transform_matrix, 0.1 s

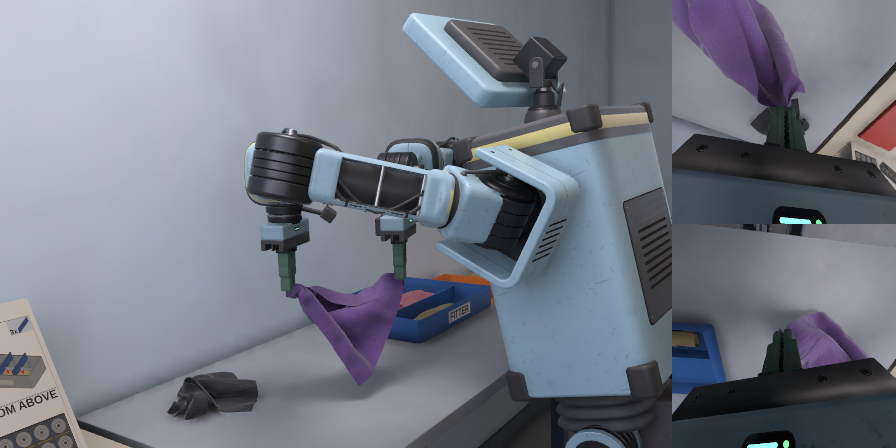R 314 75 229, 0 0 -100, -32 95 0, 2. L 436 277 237, 1 0 -100, -24 97 0, 3. Base. Camera -459 1270 534, 61 -78 -14, -79 -61 -5
right matrix: -0.946 -0.324 0.004 0.314 -0.324 0.946 0.002 0.075 -0.004 0.001 -1.000 0.229; gripper: 0.002
left matrix: -0.970 -0.245 0.013 0.436 -0.245 0.970 0.000 0.277 -0.013 -0.004 -1.000 0.237; gripper: 0.003
base: 0.000 0.000 0.000

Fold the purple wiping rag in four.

right matrix: -0.951 -0.310 -0.001 0.306 -0.310 0.951 -0.006 0.075 0.003 -0.005 -1.000 0.234; gripper: 0.000
left matrix: -0.969 -0.245 0.010 0.434 -0.245 0.970 0.000 0.277 -0.010 -0.003 -1.000 0.239; gripper: 0.004
